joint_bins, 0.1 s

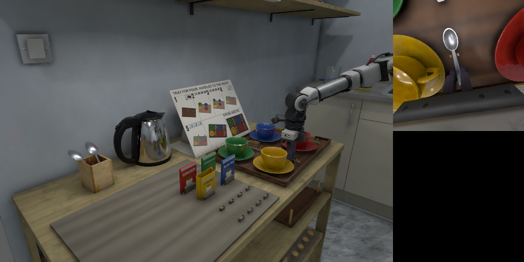R joints 46 93 -108 122 -98 73 55, 630 87 27, 0 0 -100, 36 -93 0, 10. Torso joints 675. Base. Camera 10 827 461, 83 -44 -34, -47 -88 -1

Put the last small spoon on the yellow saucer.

128 128 128 128 128 128 128 47 128 128 128 128
